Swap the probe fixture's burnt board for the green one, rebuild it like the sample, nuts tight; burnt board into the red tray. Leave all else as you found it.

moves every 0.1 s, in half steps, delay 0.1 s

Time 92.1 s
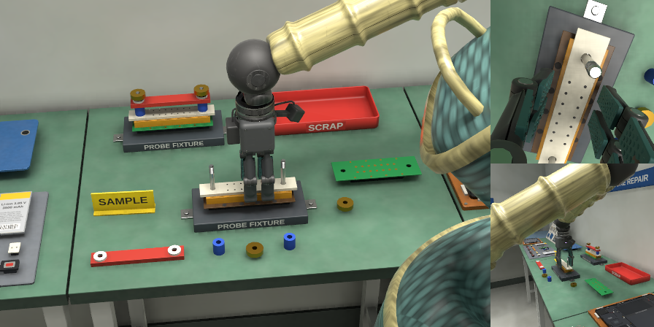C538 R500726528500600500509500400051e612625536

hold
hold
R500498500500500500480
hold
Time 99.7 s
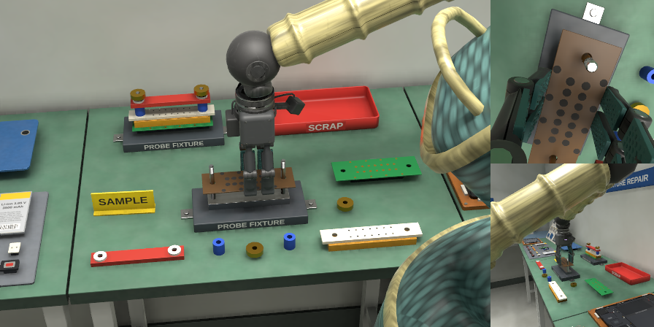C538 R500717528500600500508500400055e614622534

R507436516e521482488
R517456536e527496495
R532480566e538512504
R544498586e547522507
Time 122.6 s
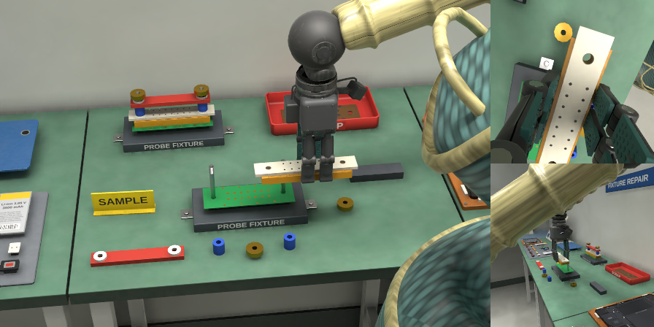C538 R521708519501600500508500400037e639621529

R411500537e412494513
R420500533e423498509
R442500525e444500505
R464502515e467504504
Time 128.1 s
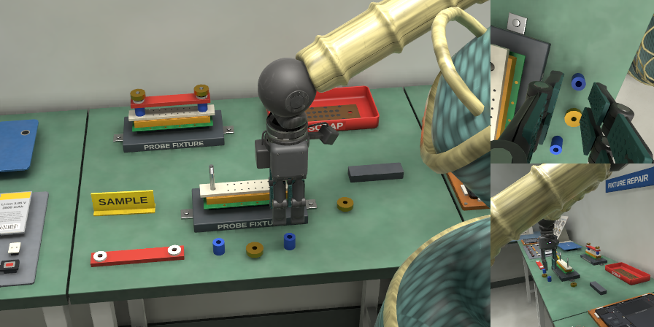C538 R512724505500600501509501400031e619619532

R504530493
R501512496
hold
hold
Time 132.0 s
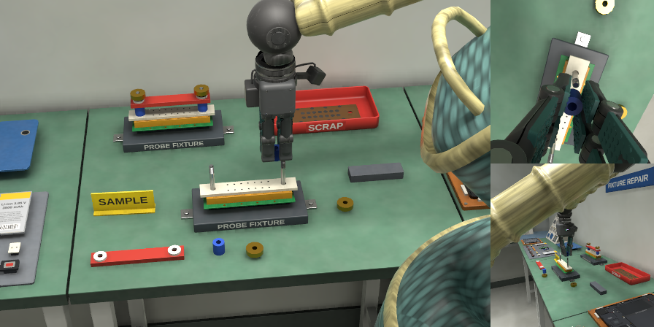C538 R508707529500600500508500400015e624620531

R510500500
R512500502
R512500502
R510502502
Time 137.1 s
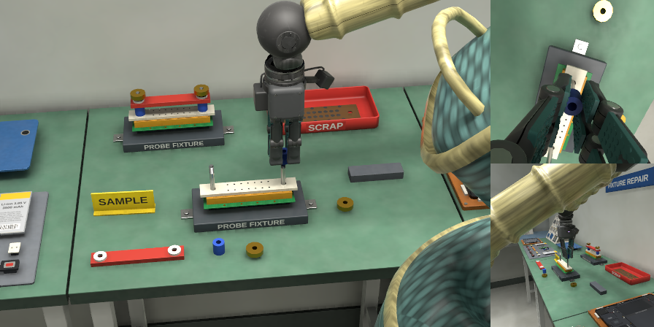C538 R511710529500600500508500400015e627620531

R500512500
R500510500
R500506500
R500506500e501508504
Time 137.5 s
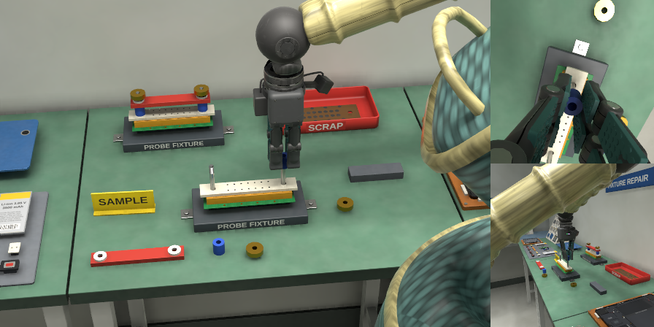C538 R511712529500600500508500400015e626620532

hold
R500504500
R500504498
R500506498
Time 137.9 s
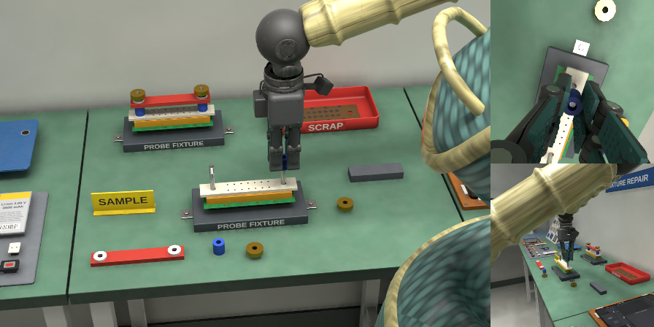C538 R511713529500600500508500400015e626621532

R500500500
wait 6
R500502500
hold
hold
hold
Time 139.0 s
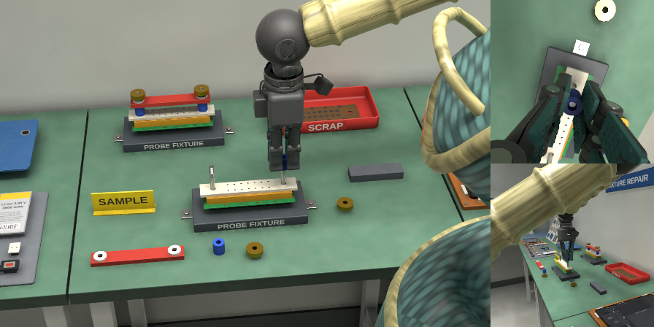C538 R511713529500600500508500400015e626621532

R498502498
hold
R500502498
hold
R502500498
R502500500
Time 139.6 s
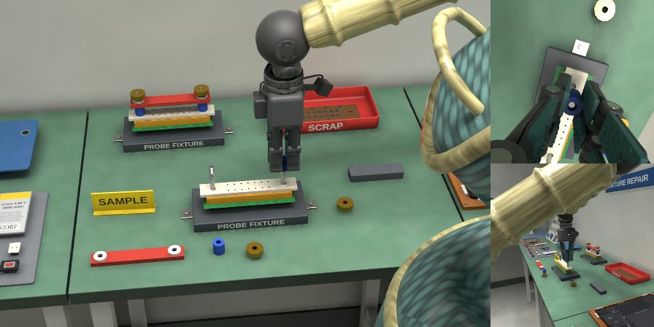C538 R511713529500600500509500400015e626621532

hold
hold
R500502500
hold
hold
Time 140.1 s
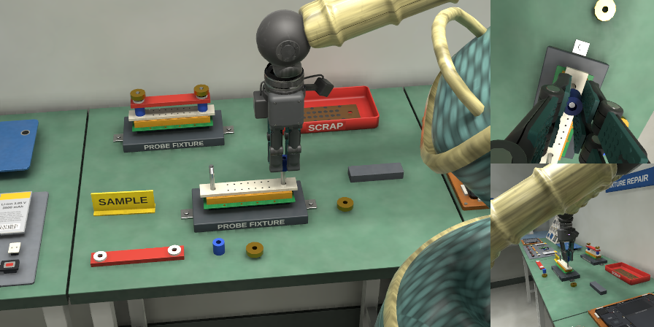C538 R511713529500600500509500400015e626621532

hold
R500508500
R500518500
R500530500
R500534498
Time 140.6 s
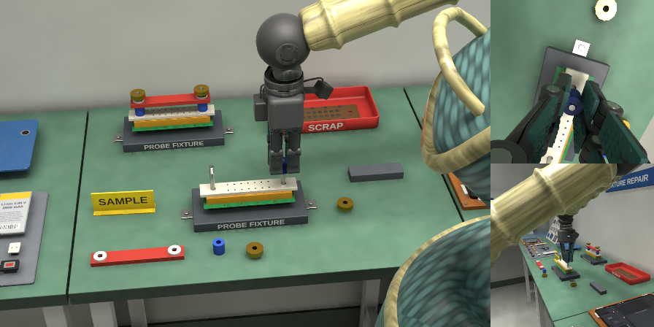C538 R511716529500600500509500400015e625622533

R500526498
R500516500
R500510498
R500504498500500500513e501508504
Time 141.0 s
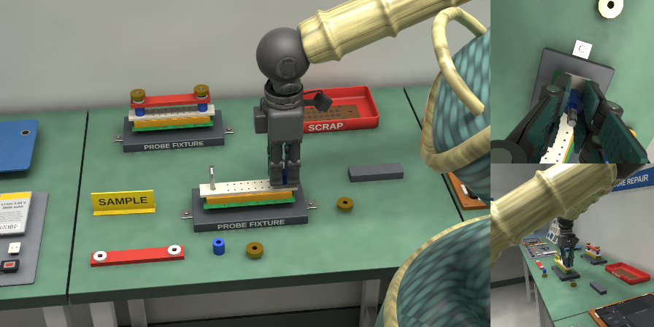C538 R511721529500600500508500400015e624623534

hold
R500500500
hold
hold
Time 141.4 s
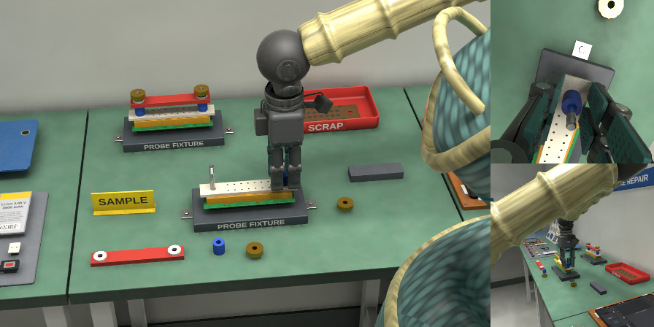C538 R511722529500600500508500400028e624624534

hold
R500492500
R500484500
R500470498
R498458498
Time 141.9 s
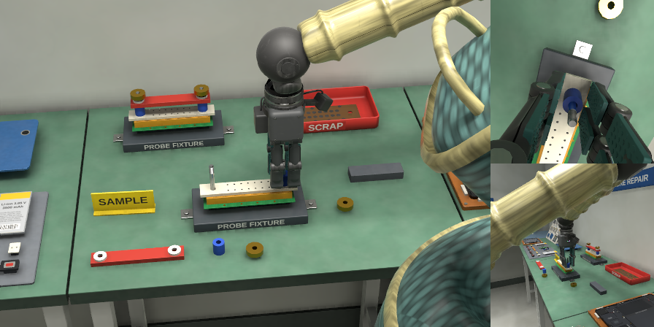C538 R511720529500600500509500400028e625624534

R498448500e508484489
R496448499e508486489
R488454489e494484491
R475462474
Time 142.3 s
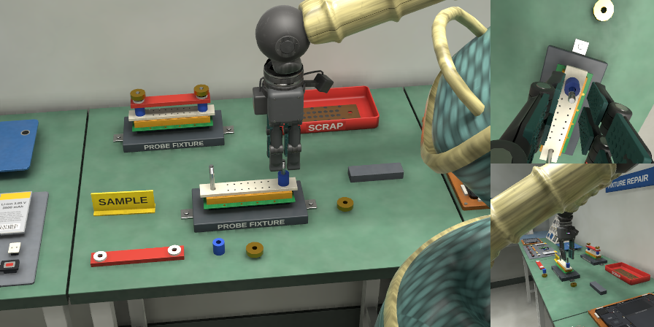C538 R511709529500600500508500400028e626619531

R452482454
R437504438e425480495
R428518431e413486497
R430528433e409490496
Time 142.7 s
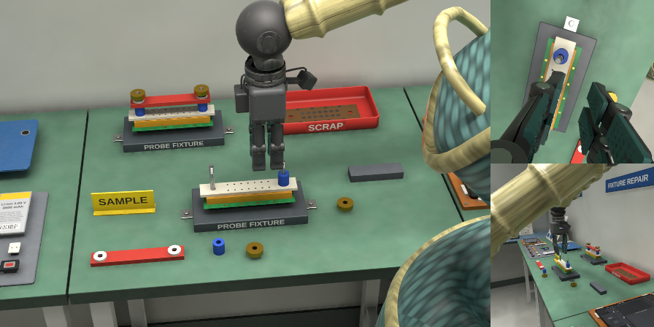C538 R500706518500600500509500400028e612614529

R438548441e414500499
R449570451e422514505
R459578459e429522506
R466572467e438522506
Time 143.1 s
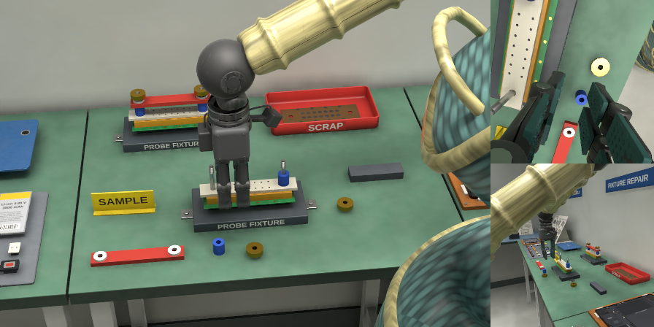C538 R488716507501600500508500400028e598615529

R476552475e454518503
R485534485
hold
R500504498
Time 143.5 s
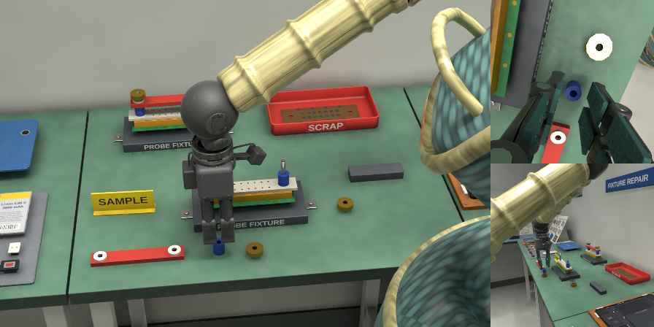C538 R483728502500600500508500400028e587619530

R500500498
hold
hold
R500506500
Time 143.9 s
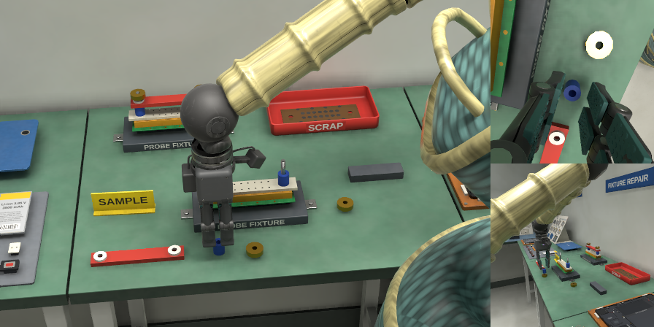C538 R483728502500600500508500400028e587619530

R502514500
R500526498
R500530498
R500526500
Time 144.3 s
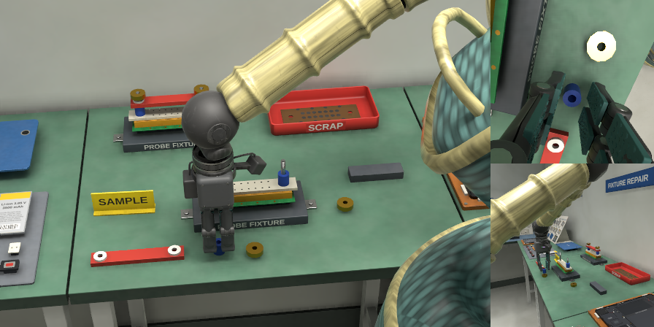C538 R483733502500600500508500400028e585620530

R500518500e495512507
hold
hold
R500500500
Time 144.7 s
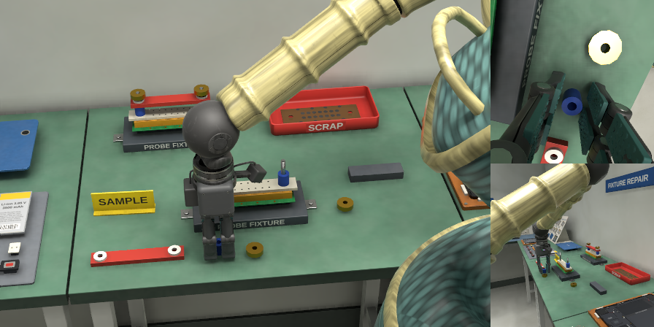C538 R483736502500600500508500400028e584622531

R500500500500500500483
R500502500
hold
hold
hold
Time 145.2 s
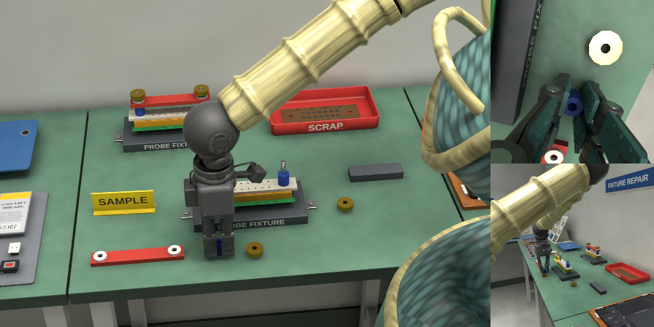C538 R483736502500600500508500400015e584622531

hold
R500500500500500500495
R500500500500500500504
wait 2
R500490498
R500476500
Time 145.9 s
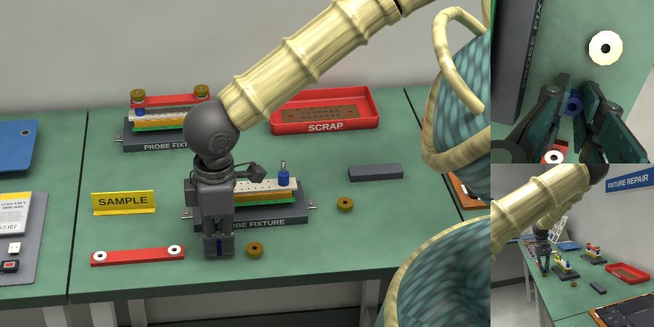C538 R483736502500600500508500400015e585621531

R497454505
R495434515e524482493
R492420529e530482494
R492416541e530482494
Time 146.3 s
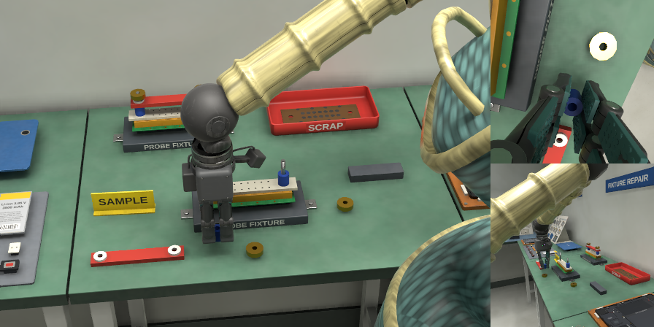C538 R482724504500600500508500400015e590617530

R488418551e524484495
R484430558e515492497
R482458568e505504503
R483484572e498514508
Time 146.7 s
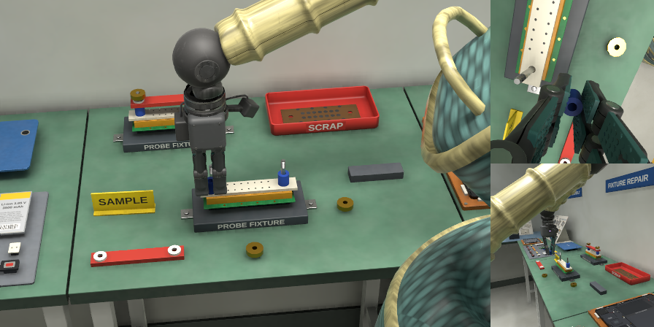C538 R479708515500600500508500400015e593616529

R487500556e495514507
R493502535e495510505
R497500514
R499500504
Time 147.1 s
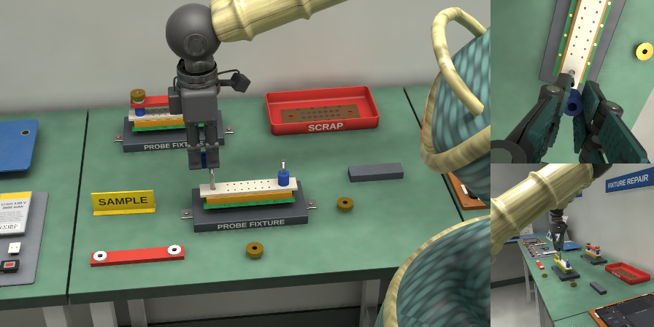C538 R477707526500600500509500400015e593618531

hold
hold
hold
R504500499
R508500500
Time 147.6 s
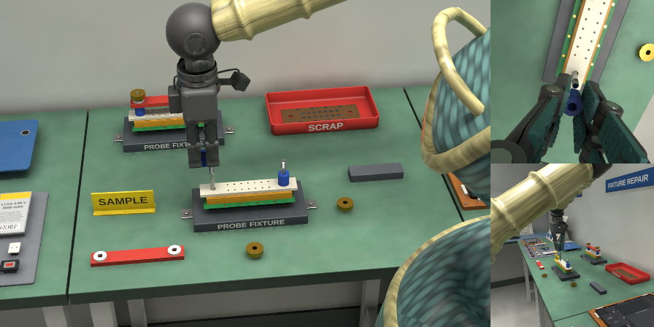C538 R477708526500600500508500400015e593618531

R510500500
R508500500
R508502500
R508502500
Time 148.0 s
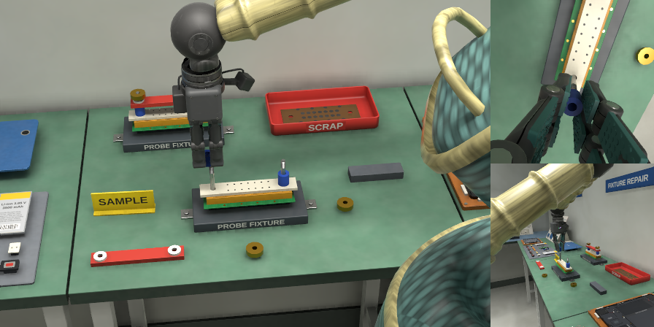C538 R479708526500600500508500400015e595618531

R506502501
R502504500
R500508500
R500510498
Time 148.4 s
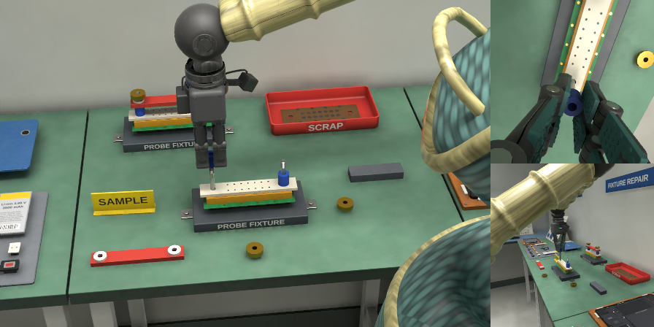C538 R480709527500600500508500400015e596618531

R500510498
R500510500
R500510500
R498510500
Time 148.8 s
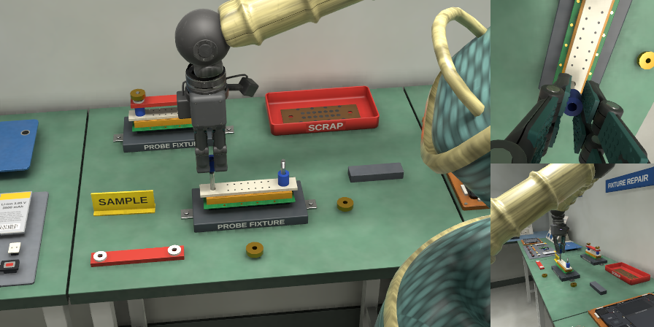C538 R480711527500600500508500400015e595619531

R498508500
R500506500
R500504498
R500504498
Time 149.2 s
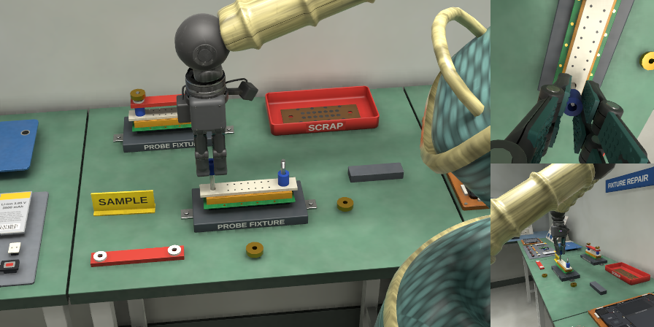C538 R480713527500600500508500400015e595619532

R500504500
R500506500e499508504
Re499506504
hold
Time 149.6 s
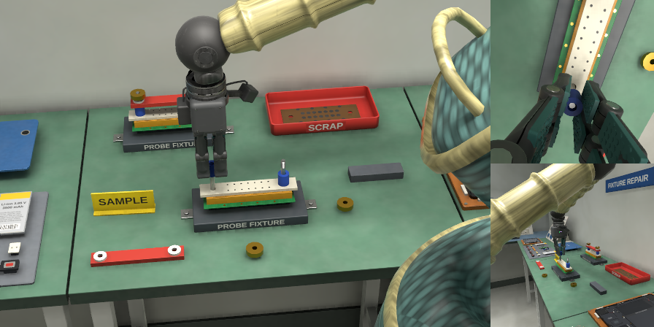C538 R480714527500600500508500400015e595620532

hold
hold
R500508500
R500516500
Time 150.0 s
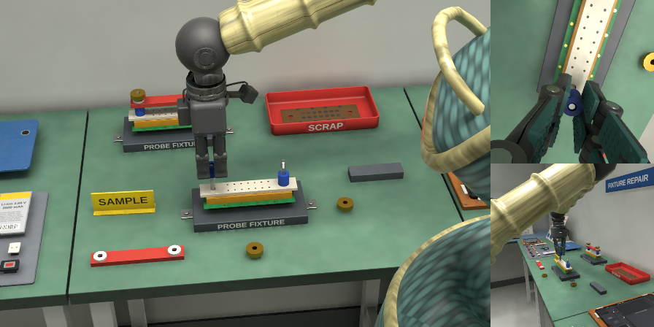C538 R480714527500600500508500400015e595620532

R500528498
R500532498
R500526498e495514507
R500516500
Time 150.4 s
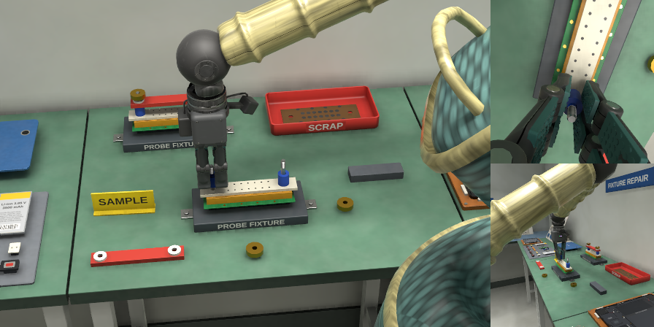C538 R480720527500600500508500400015e593621533

R500510500
R500504498500502500513
hold
R500500500500500500500
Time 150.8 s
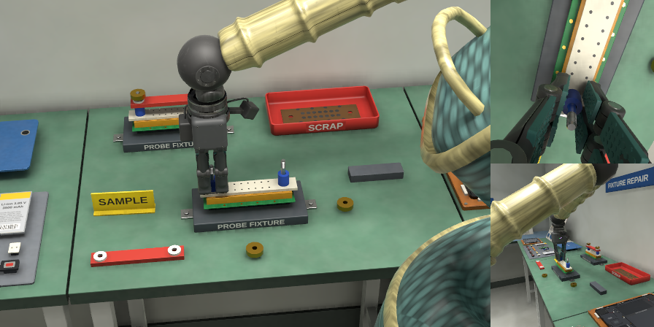C538 R480722526500600500508500400028e593623534

hold
hold
hold
R498492498
R498484500
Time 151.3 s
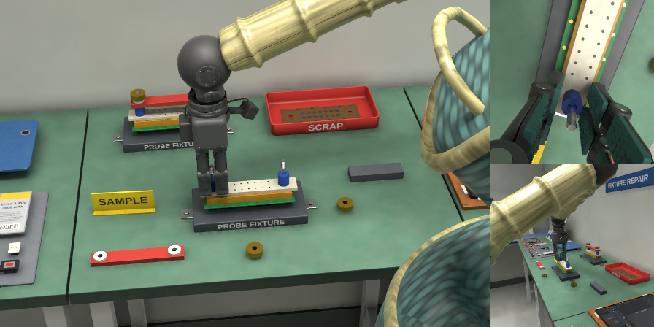C538 R480722527500600500508500400028e593623534

R500470500
R500458500e509486494
R500448500e510484492
R498446498e508482489
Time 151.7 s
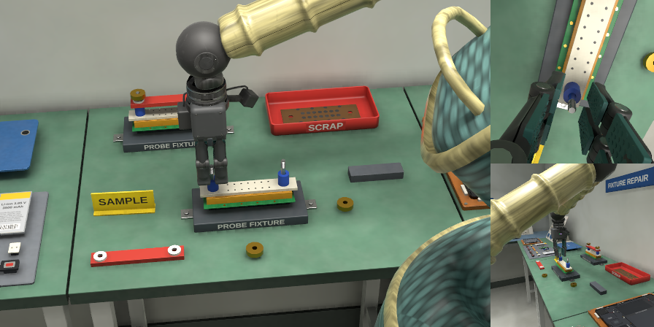C538 R480713527500600500508500400028e595620532

R488452487e496482487
R474462476500500500504e478482485
R456486456e452486484
R440510441500500498505e432494484
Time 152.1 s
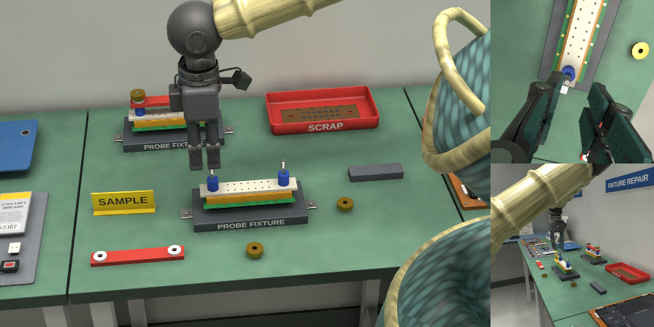C538 R475705521500600500508500400032e591616529

R435534436e421504486
R439548439e423512489
R446562444500500502500e428518492
R451572449500500502503e430524492
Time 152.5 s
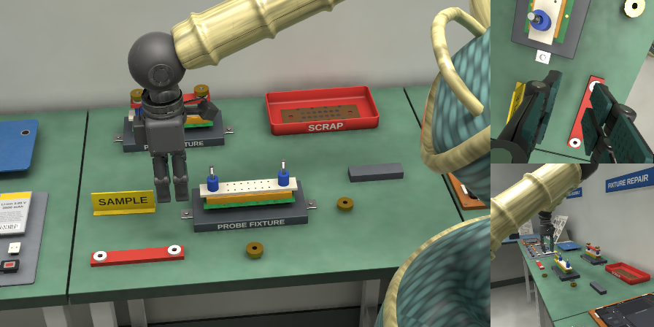C538 R462715508501600500508500400034e573618526

R456572456e434526493
R461564460e442526493
R473544470e458520494
R483526482
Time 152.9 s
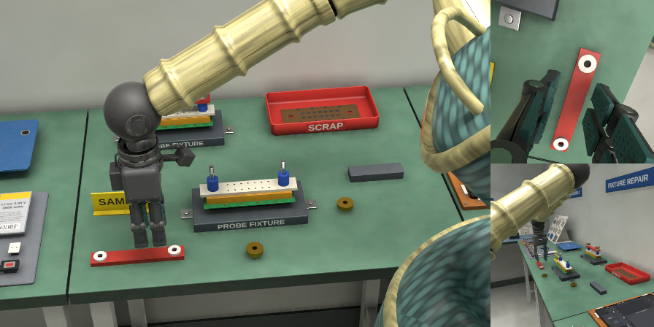C538 R454729500501600500508500400037e561623524

R493510493
hold
R500500500
hold
R500502500
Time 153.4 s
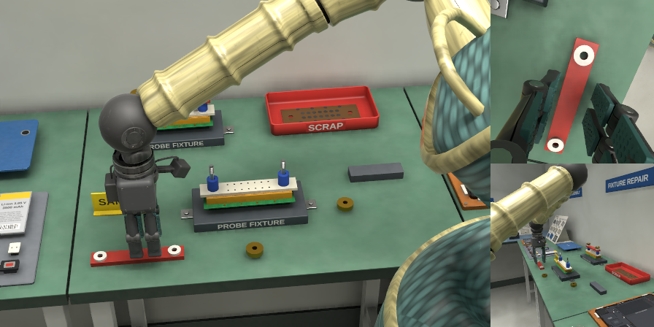C538 R453730499500600500508500400037e559624524

R498512500
R498524500
R498530498
R500526498
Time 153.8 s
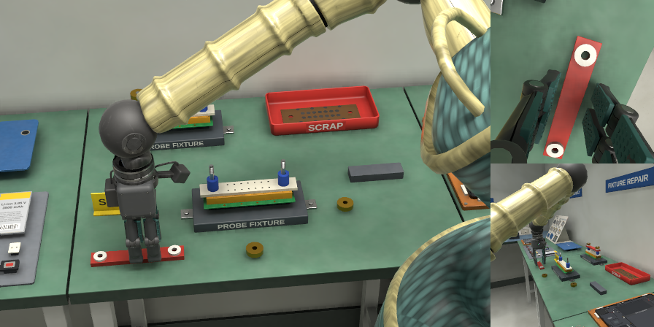C538 R452734499500600500508500400037e558625524

R500514500
R500504500
hold
R500498500500500500483
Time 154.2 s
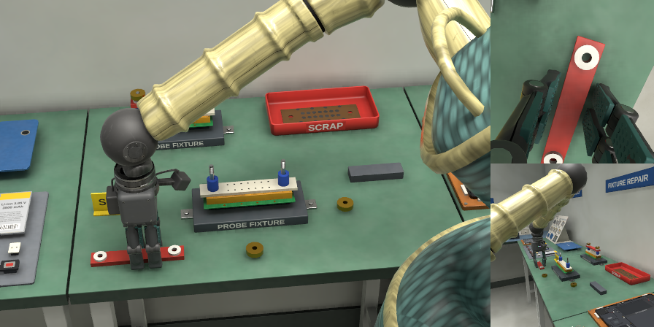C538 R452736499500600500508500400037e557626524

R500500500
hold
hold
hold
R500502500500500500492
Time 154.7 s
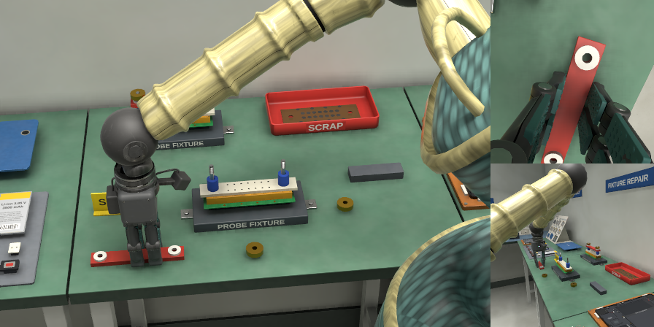C538 R452736499500600500508500400025e557626524

hold
hold
R498492500e504502503
R500478500e510496502
R511454506e526480501
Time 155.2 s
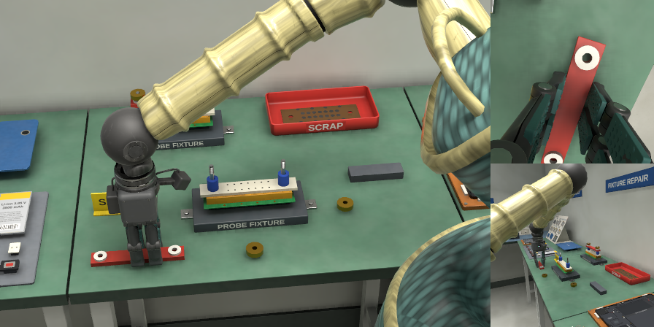C538 R452735499500600500508500400025e558626525

R525434515e544468503
R544426527e564466507
R558428536e580468510
R565428542e586470509
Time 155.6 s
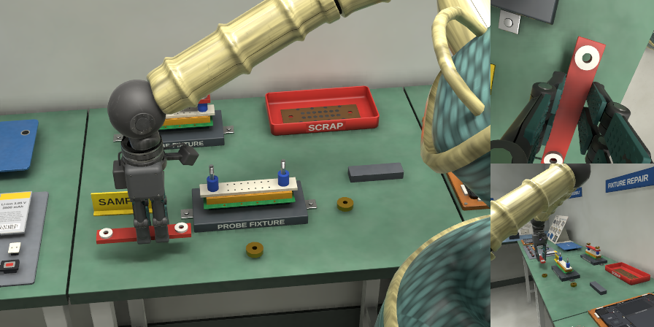C538 R459722503500600500508500400025e571619526

R567430542e586472509
R573446545e589482512
R582466551e593492515
R587486554e595502515
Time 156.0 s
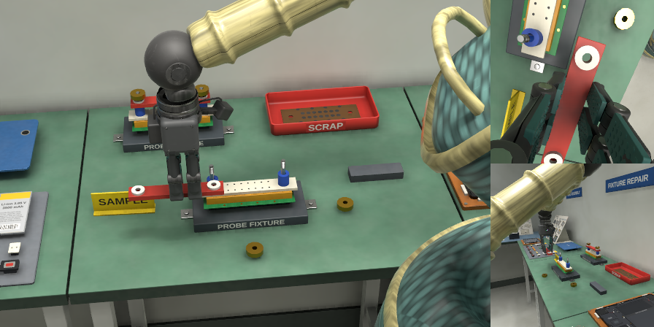C538 R475709513500600500508500400025e591615529

R589494555e595508515
R582500551e587512511
R573500545e576510507
R553500533e556508505
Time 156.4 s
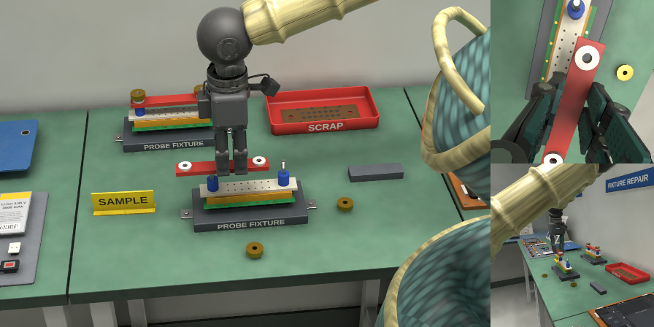C538 R493708524500600500508500400025e610617531

R533500519e534506503
R515502507
hold
R498498500
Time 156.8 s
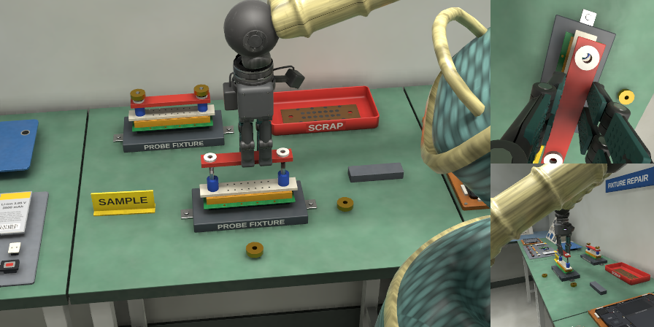C538 R500708528500600500508500400025e615618531

hold
hold
hold
R500502500
R500506500
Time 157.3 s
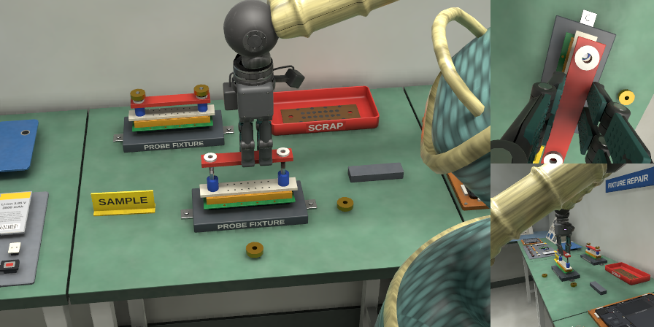C538 R499708528500600500508500400025e615618531

R500508500
R500508500
R500508498
R500510498
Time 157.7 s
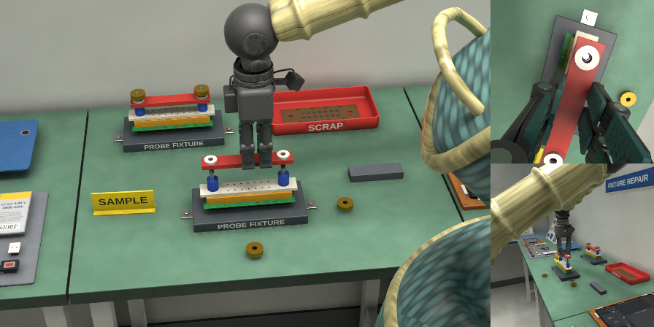C538 R499710528500600500508500400025e614619532

R500510500
R500510500
R500510500
R500508500
